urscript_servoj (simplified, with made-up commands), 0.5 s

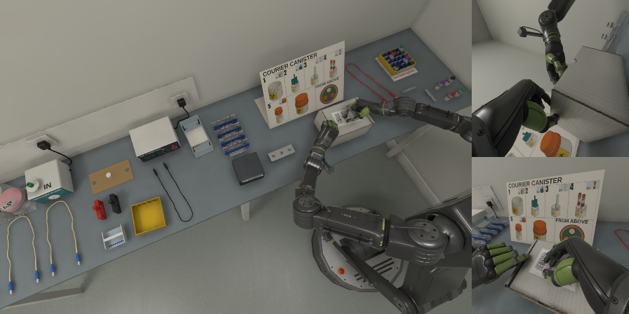R joints 49 26 -58 92 45 -46 69, 562 20 128, -2 69 -72, 100 2 -1, 10, tips 15 34 124, 24 60 125, 6 59 125, -10 40 66, -21 39 59. L joints 61 46 -101 84 -114 -39 152, 575 110 107, 79 -43 -44, -4 68 -73, 9, tips 15 -30 124, 15 -64 125, 6 -43 74, -10 -40 66, -21 -39 59. Torso joints 452. Base. Camera 174 678 1183, 36 -11 -93, -38 -92 -4
right: servoj([0.8523, 0.4613, -1.0158, 1.5970, 0.7871, -0.7970, 1.1980])
right: rq_move(229)
right: set_thumb([0.015, 0.034, 0.124])
right: set_index([0.024, 0.060, 0.125])
right: set_middle([0.006, 0.059, 0.125])
right: set_ring([-0.010, 0.040, 0.066])
right: set_little([-0.021, 0.039, 0.059])
left: servoj([1.0612, 0.8029, -1.7708, 1.4681, -1.9895, -0.6767, 2.6457])
left: rq_move(231)
left: set_thumb([0.015, -0.030, 0.124])
left: set_index([0.015, -0.064, 0.125])
left: set_middle([0.006, -0.043, 0.074])
left: set_ring([-0.010, -0.040, 0.066])
left: set_little([-0.021, -0.039, 0.059])
set_torso([0.452])
set_base([0.000, 0.000, 0.0000])

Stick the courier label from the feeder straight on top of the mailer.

right: servoj([0.8460, 0.4657, -1.0163, 1.5866, 0.7971, -0.7837, 1.1829])
right: rq_move(227)
right: set_index([0.024, 0.059, 0.125])
right: set_middle([0.006, 0.060, 0.126])
right: set_little([-0.021, 0.039, 0.060])
left: servoj([1.0617, 0.8009, -1.7717, 1.4642, -1.9903, -0.6771, 2.6486])
left: set_little([-0.022, -0.039, 0.059])
